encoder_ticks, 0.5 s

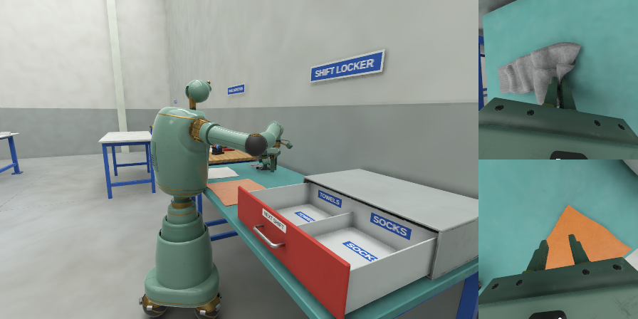R joints 78 68 -64 117 128 -123 -44, 430 -334 962, 0 0 -100, -73 -69 0, 40. L joints 74 1 -68 49 61 -111 65, 661 126 842, 34 42 -84, -16 -85 -50, 6. Torso joints 288. Base. Camera -241 -1339 1265, 41 89 -21, 91 -42 1
2939,2825,1318,3383,3506,652,1549,40,2890,2055,1275,2600,2736,784,2789,6,288,0,0,2048

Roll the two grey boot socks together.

2940,2825,1317,3383,3507,651,1550,40,2894,2103,1367,2667,2844,762,2797,2,288,0,0,2048
